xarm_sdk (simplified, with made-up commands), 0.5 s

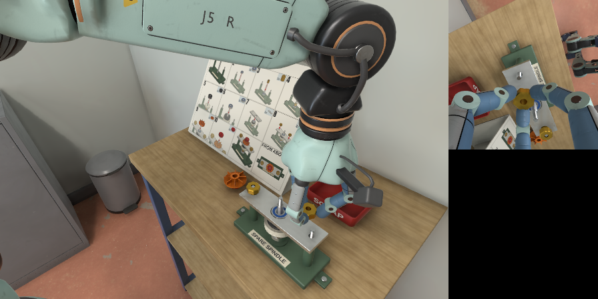R 439 -258 156, -1 1 -100, -60 80 1, 21, tips 0 -18 145, 16 9 145, -17 9 146. Base. Camera 183 -404 486, 47 65 -59, 77 -63 -9
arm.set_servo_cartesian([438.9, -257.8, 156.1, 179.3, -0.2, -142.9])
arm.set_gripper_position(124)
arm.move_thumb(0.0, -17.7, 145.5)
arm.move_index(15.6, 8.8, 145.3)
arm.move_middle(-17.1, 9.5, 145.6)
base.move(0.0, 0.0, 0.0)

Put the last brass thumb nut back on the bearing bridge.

arm.set_servo_cartesian([440.2, -270.0, 136.9, 179.7, 0.0, -138.6])
arm.set_gripper_position(36)
arm.move_thumb(0.0, -5.4, 139.6)
arm.move_index(0.6, 2.8, 138.3)
arm.move_middle(-1.0, 0.5, 136.7)
base.move(0.0, -0.1, 0.0)
